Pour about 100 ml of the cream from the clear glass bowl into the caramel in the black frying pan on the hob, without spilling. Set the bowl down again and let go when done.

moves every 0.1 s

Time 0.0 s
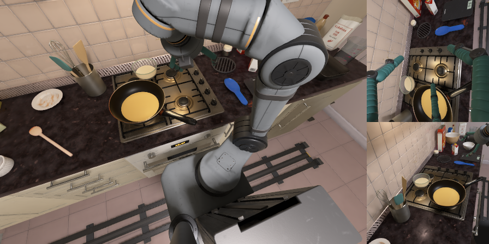C559 R514580372528573563589504455128e549539312

R500500500500500500460
R496502502500499500460
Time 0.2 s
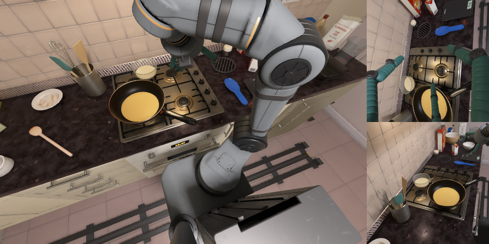C559 R514580372528573563589505455125e549539312

R489505505499497499460
R481508507499495499460
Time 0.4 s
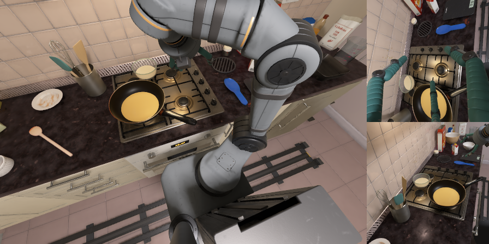C559 R510581374527573563590503458109e548539313

R474510510499493499460
R469512513498492499460
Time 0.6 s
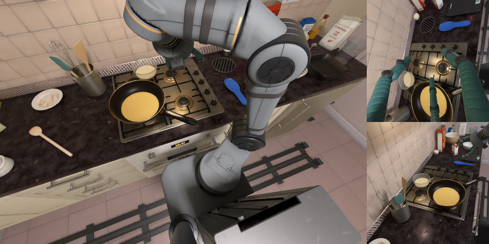C559 R505584376524573563593502462091e544540314

R464514515498490498460
R460516517498489498461
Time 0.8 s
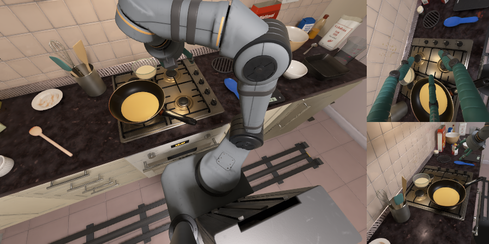C559 R496587379521574564595499469073e539541316

R457517517498488499500
R456518518498487499500
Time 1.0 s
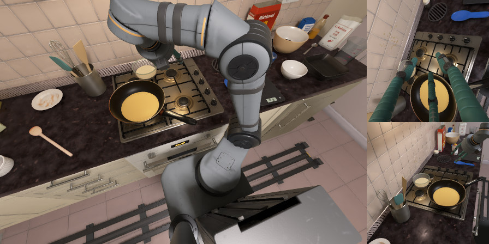C559 R487591383517575564597498477055e533542319

R456518518499487498500
R456517518499488498500
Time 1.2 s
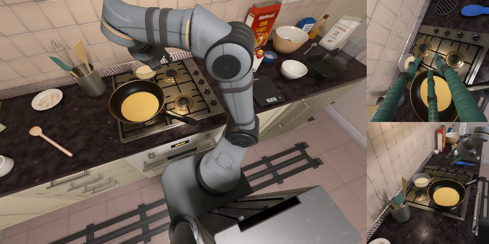C559 R477595386513576564599495486048e527544321

R455517518498488499500
R455518518498487499500e473516513
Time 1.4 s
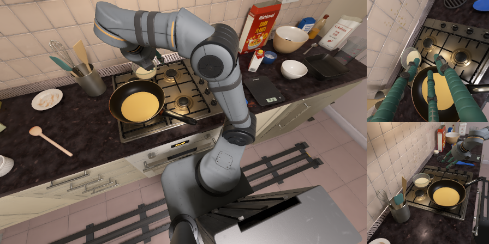C559 R468599390508577564600494495048e520547324

R456518518498487499500
R456518518498487499500
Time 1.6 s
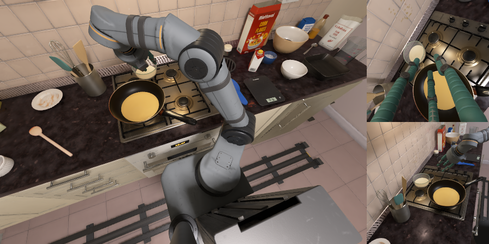C559 R459603394504578563600492504048e513551328

R455518519498487498500
R457520520498487498500
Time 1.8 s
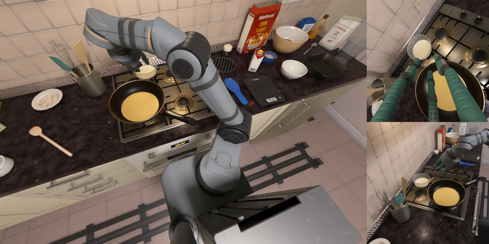C559 R449607397500579561599490513048e506554331

R459521520499487499500
R463523521499487499500
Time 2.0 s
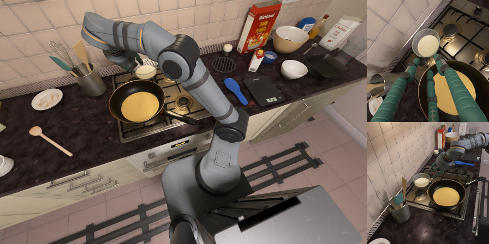C559 R443611401497580560597489520048e500557334

R467524521498487499500
R473524520498488499500
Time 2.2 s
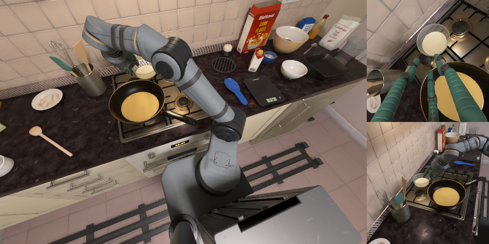C559 R434617406491581558594488531048e495561338

R480522518499490499500
R487518514499492500500
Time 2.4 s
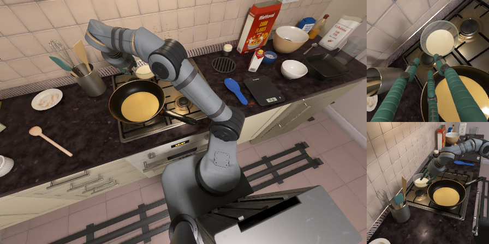C559 R430622409489582556592487537048e492564341

R492514511500494500500
R496509508500496500500
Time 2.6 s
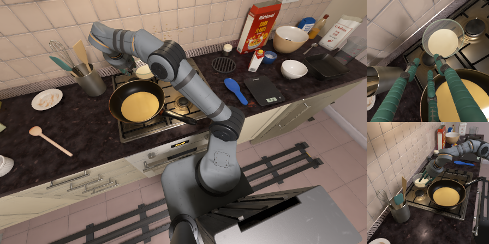C559 R428625411487582556590487541048e491566343

R499504504
hold
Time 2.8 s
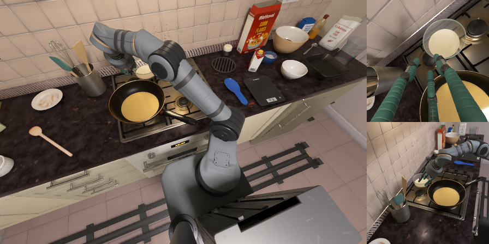C559 R428626412486582555590487541048e491566344

hold
R500500500
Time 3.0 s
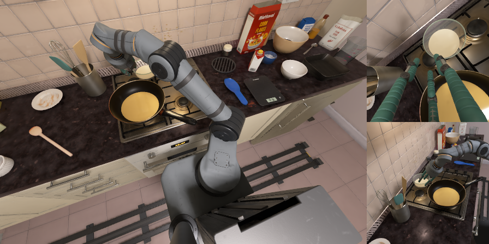C559 R428625412486582556590487542048e491566344

R500505505e500508503
R500510510e499512506
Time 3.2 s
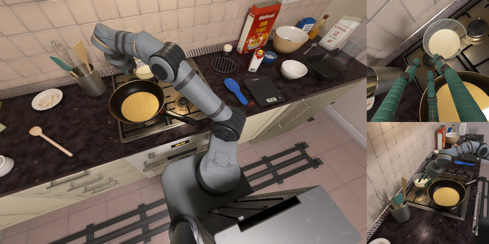C559 R428627414486582556590487541048e491568344

R500516514e496511509
R499519516
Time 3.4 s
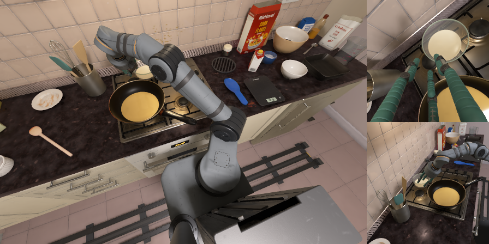C559 R428630417487582556590487541048e490570346

R498520517
R497520517
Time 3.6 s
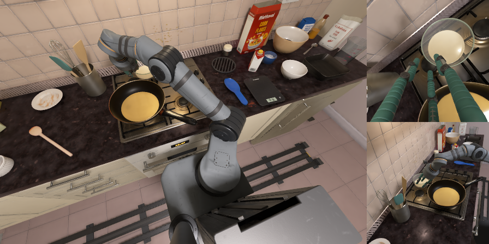C559 R428635420487582555590487541048e489572348

R497518514
R498515511
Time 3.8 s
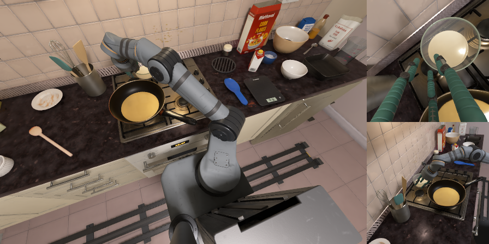C559 R427638423487582555590487541048e488575351

R498512508
R499510507
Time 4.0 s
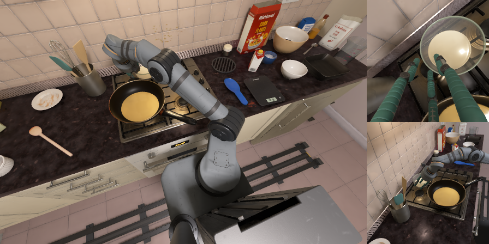C559 R427641425487582555590487541048e487577352

R499506504
hold
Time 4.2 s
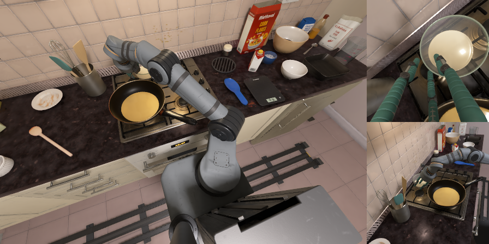C559 R427642425486582555590487542048e486578352

hold
hold
R500500500
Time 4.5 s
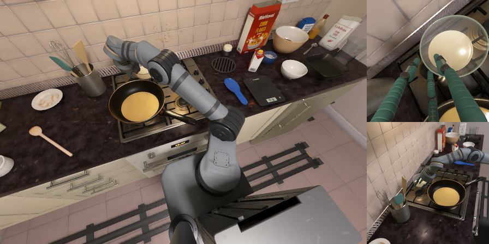C559 R427642426486582556590487542048e486578352

R500500500500500500460
R500500500500500500460
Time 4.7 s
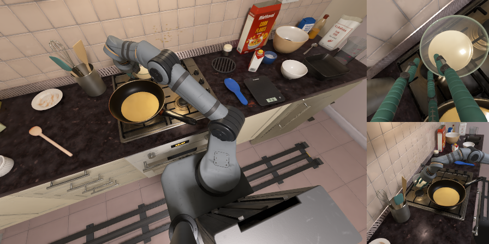C559 R427642426486582556590487542046e487578352

R500500500500500500460
R500500500500500500460
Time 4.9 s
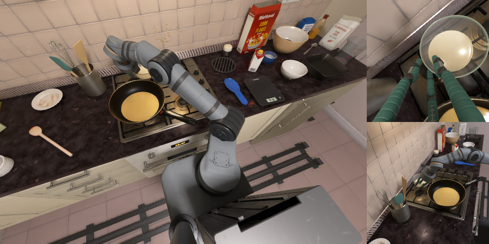C559 R427642426486582556590487542031e486578352

R500500500500500500464
hold
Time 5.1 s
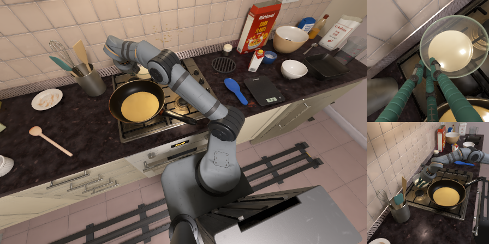C559 R427642426486582556590487542014e487578352

hold
hold
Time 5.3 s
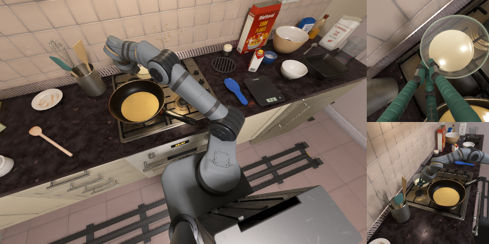C559 R427642425486582555590487542010e487578352

hold
hold
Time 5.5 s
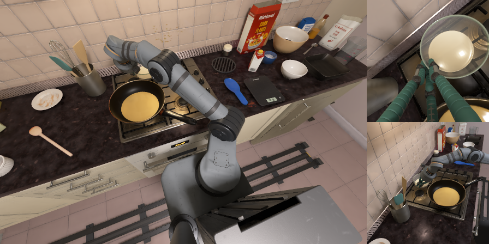C559 R427642425486582555590487542009e487578353

hold
hold
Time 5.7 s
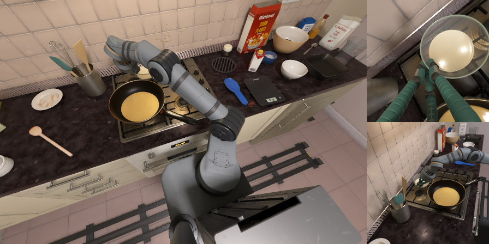C559 R427642425486582555590488542009e487578353

R500493500
R500485499
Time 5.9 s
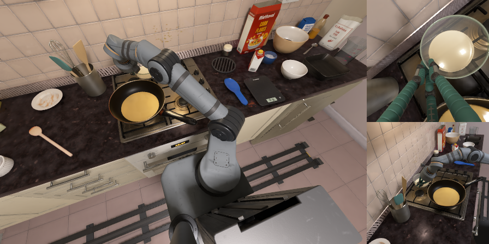C559 R427641425486582555590488542009e487577352

R499477498
R499471495501501499500
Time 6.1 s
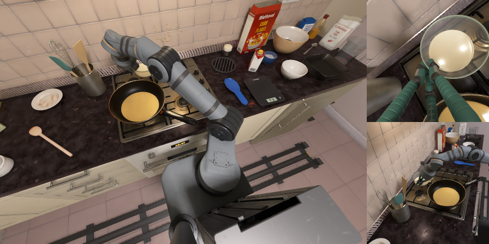C559 R426636425486582555590488541009e487575352

R498468490501502499500
R498467485501503499500
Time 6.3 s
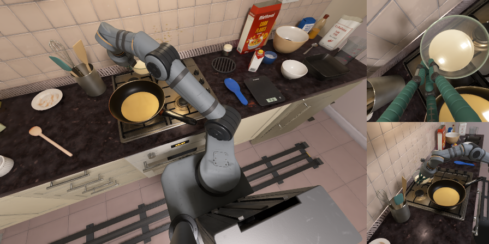C559 R426629422487582555591488540009e486572351

R497471476501503499500e495489486
R496475469501504499500e495489482
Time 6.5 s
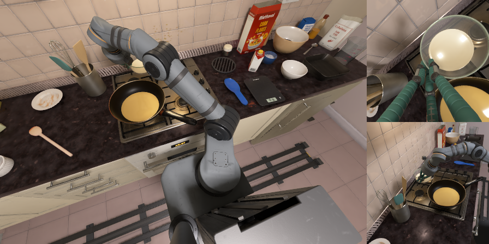C559 R425624417488582556592488537009e486569348

R495482462500504499500e495487479
R494489459498505500500e495489480
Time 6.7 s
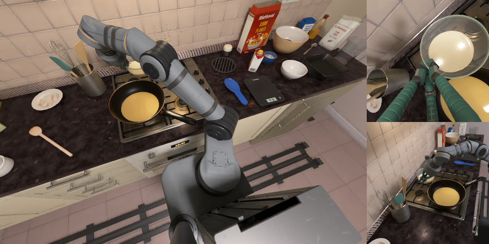C559 R424620409490583555593488534009e485566344

R493493456496505501500e496492481
R494495456495506502500
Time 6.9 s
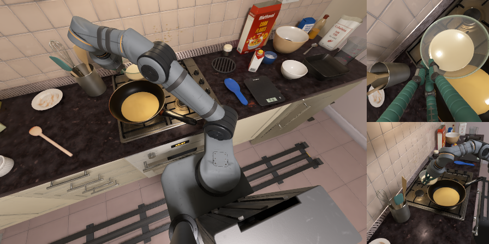C559 R423619399491584553595491531009e485565339

R494496457494506503500
R494495458493505503500
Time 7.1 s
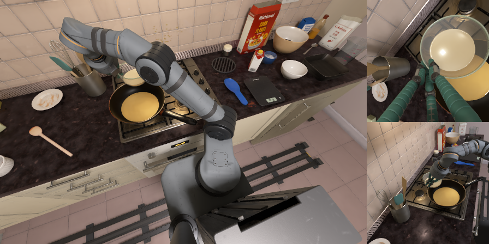C559 R422618390490586549596496527009e484563336

R495495460491504503500
R495495461491504504500
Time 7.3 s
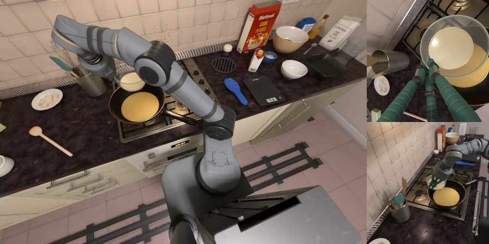C559 R421617382489590543597501524009e485561334

R495495462492505505500
R495495462492505505500
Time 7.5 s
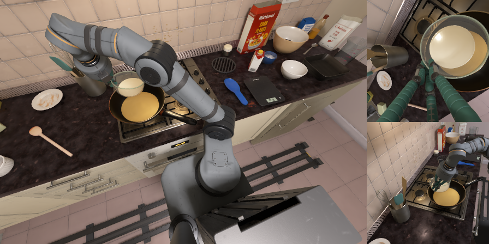C559 R419616373486591538598507520009e486559331

R496498462492504504500e505499490
R496500464493503504500
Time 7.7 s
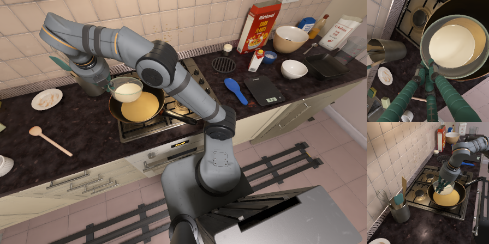C559 R419616365484593533598511516009e487558329

R497502468494502503500
R498502473495502502500
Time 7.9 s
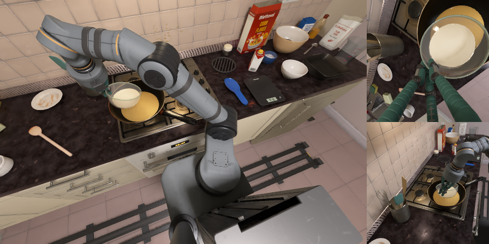C559 R418616360482594530598514515009e489558327

R498503480496502501500
R498502485498501501500
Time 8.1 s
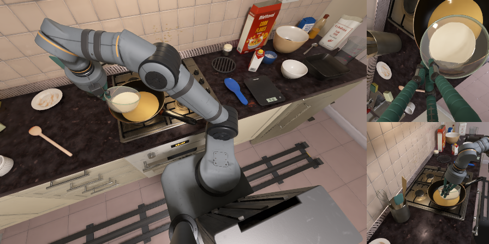C559 R417617355480594527598517512009e489558326

R500501491499500500500
hold
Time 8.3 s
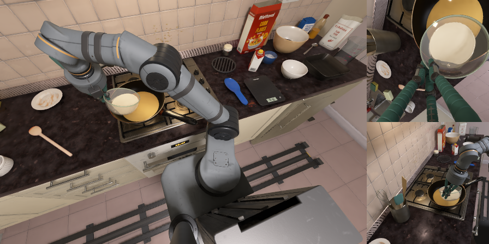C559 R417617353480594526598518512009e490558325

hold
hold
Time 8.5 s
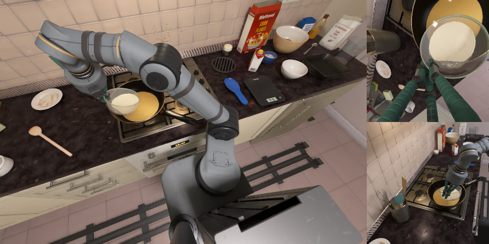C559 R417618353480594526598517512009e490558325

hold
hold
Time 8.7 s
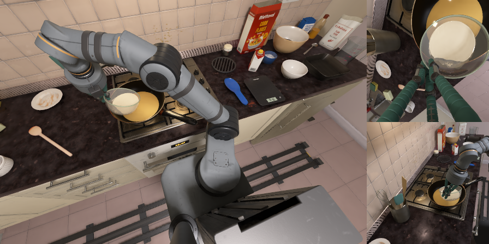C559 R417618353480594526598517512009e490558325

hold
hold
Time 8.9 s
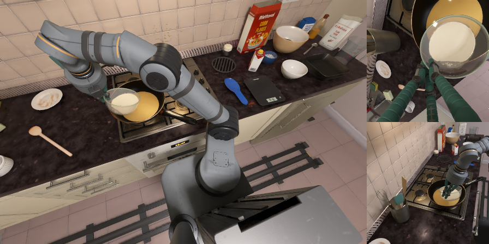C559 R417618353480594526598517512009e490558325

hold
hold
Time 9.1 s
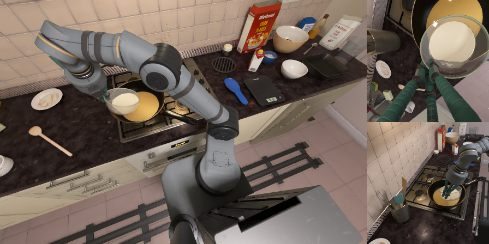C559 R417618353480594526598517512009e490558325

hold
hold
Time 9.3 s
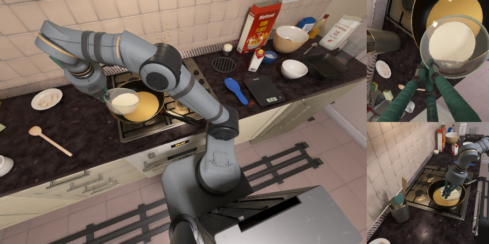C559 R417618353480594526598517512009e490558325

hold
hold
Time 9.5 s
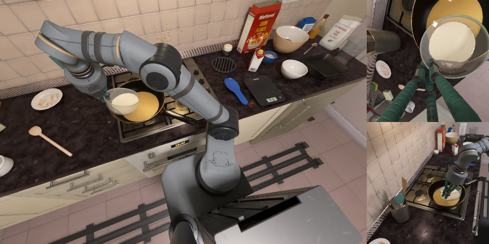C559 R417618353480594526598517512009e490558325

hold
hold
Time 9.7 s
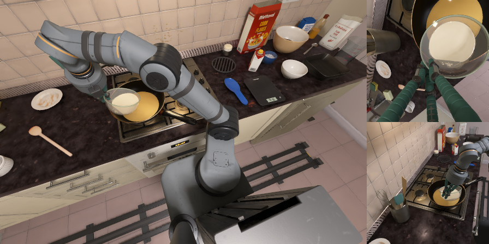C559 R417618353480594526598517512009e490558325

hold
hold
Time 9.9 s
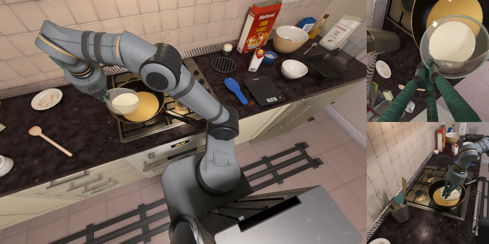C559 R417618353480594526598517512009e490558325

R501499500498500500500
R501498501496500502500
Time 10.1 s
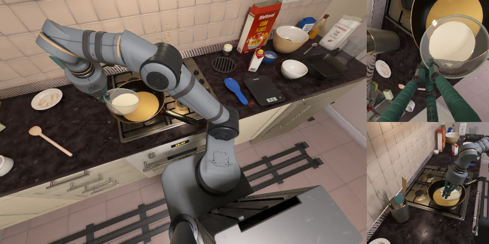C559 R417618354479595524598519512009e490558326

R502498502495500503500
R503498501495500504500
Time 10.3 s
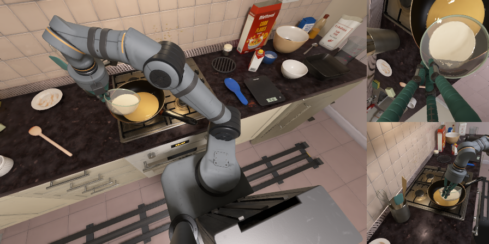C559 R417617354477595521597521511009e492557327

R504499501494500504500
R504499501493500504500
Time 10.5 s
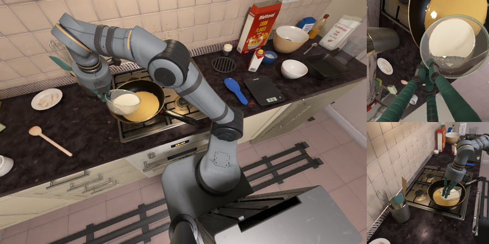C559 R418618354473595517596525510009e495557329

R503499503494500504500
R503499503494500504500
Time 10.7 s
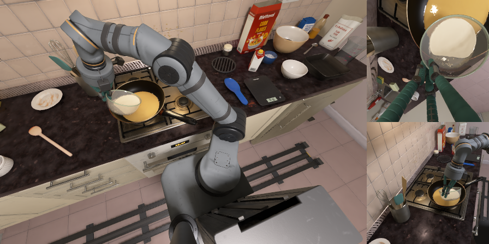C559 R419618355469594511595530509009e497557330

R503499501494500503500
R503498501495500503500
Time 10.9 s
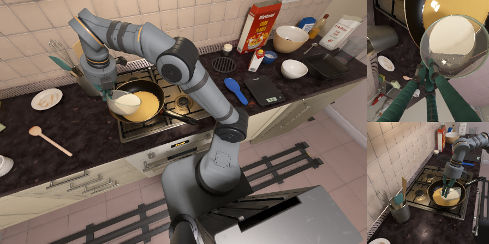C559 R419618355466594507594534507009e499557332

R503498502496500503500
R503497502496500503500
